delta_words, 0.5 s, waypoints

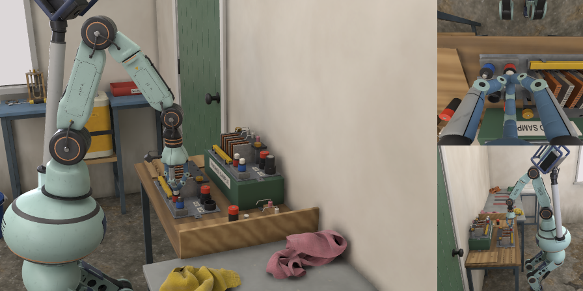R -157 701 1603, 0 100 0, 19 0 98, 0, tips 0 -7 147, 8 4 147, -7 5 147. Base. Camera 782, 0 33 94, 100 1 0

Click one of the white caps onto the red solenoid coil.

R left 2 down 2 tipnear 1 open 3t500494499i503502498m497502499 B500500500
